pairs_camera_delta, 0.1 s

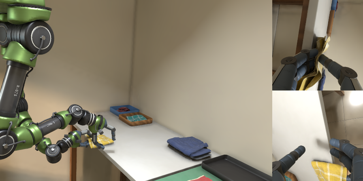R -144 257 1222, 36 82 45, -83 50 -24, 50, tips 0 -34 146, 12 33 147, -12 33 147. L -253 270 1376, 61 12 78, 21 -98 -1, 0, tips 0 8 146, 12 -7 148, -12 -7 147. Base. Camera 1376, 6 -98 -20

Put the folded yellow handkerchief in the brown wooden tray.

R: position x=+0 y=+0 z=+0 grip=+1 thumb thumb_x=+0 thumb_y=+0 thumb_z=+0 index index_x=+0 index_y=+1 index_z=+0 middle middle_x=+0 middle_y=+0 middle_z=+0 | L: position x=+5 y=-31 z=-3 rotation rx=+0.1 ry=+0.0 rz=-0.1 thumb thumb_x=+0 thumb_y=-20 thumb_z=-10 index index_x=+0 index_y=+17 index_z=-8 middle middle_x=+0 middle_y=+16 middle_z=-8 | base forward=+0 left=+0 turn_left=+0.0
